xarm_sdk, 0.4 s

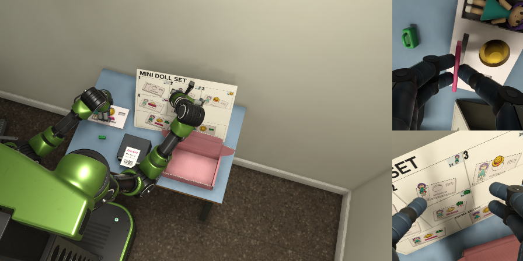R 581 -391 1081, 60 -14 -79, -23 -97 0, 71, tips 0 -45 145, 12 44 146, -12 43 146. L 492 -48 869, -13 -7 -99, 98 12 -14, 1, tips 0 8 145, 12 -10 147, -12 -10 146. Base. Camera -129 -522 2477, 38 5 -92, 27 -96 6
right.set_servo_cartesian([581.4, -391.1, 1081.1, -179.9, -38.3, -13.3])
right.set_gripper_position(479)
right.move_thumb(0.0, -44.7, 145.2)
right.move_index(11.5, 43.6, 146.2)
right.move_middle(-11.5, 43.4, 146.4)
left.set_servo_cartesian([491.8, -47.8, 869.4, -172.0, 3.1, 97.3])
left.set_gripper_position(7)
left.move_thumb(0.0, 7.9, 145.3)
left.move_index(11.5, -10.2, 147.0)
left.move_middle(-11.5, -10.3, 146.1)
base.move(0.0, 0.0, 0.0)

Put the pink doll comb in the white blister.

right.set_servo_cartesian([581.5, -390.9, 1081.2, -179.9, -38.3, -13.3])
right.set_gripper_position(483)
right.move_thumb(0.0, -44.8, 145.2)
right.move_index(11.5, 43.9, 146.2)
right.move_middle(-11.5, 43.8, 146.4)
left.set_servo_cartesian([490.3, -48.3, 869.0, -177.6, 0.3, 91.1])
left.set_gripper_position(0)
left.move_thumb(0.0, -0.1, 142.0)
left.move_index(11.5, -3.1, 144.5)
left.move_middle(-11.5, -3.6, 143.2)
